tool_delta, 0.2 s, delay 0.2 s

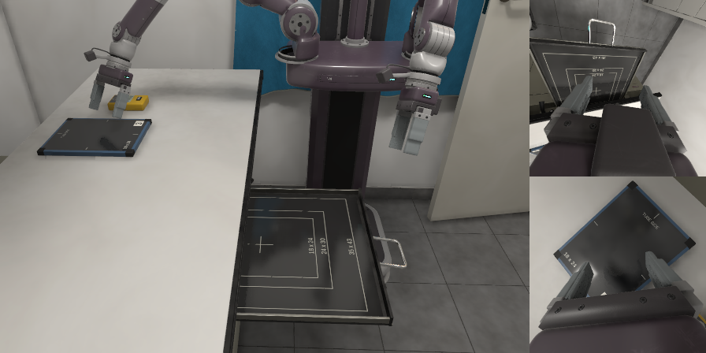R -469 541 1155, -31 84 -46, -83 0 56, 94. L 297 464 802, -23 89 -40, 2 -40 -92, 87. Camera 1418, 0 56 83, 100 0 0

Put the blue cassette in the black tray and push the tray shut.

R527517540499504501500 L500500501
